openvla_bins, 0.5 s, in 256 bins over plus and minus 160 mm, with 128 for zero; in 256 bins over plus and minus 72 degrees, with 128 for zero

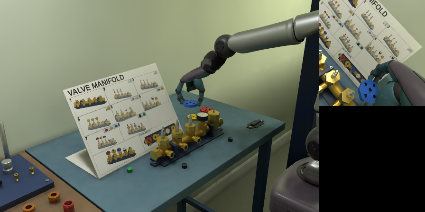R 111 -17 1241, 1 93 38, -89 -16 43, 47, tips 15 16 124, 23 77 125, 6 77 125, -10 43 56, -22 42 51. Base. Camera 632, -1 -92 -38

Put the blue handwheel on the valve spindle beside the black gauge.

127 145 123 129 125 127 85 128 128 128 128 128 128 128 128 128 128 128 128 128 128 128 128 128 128
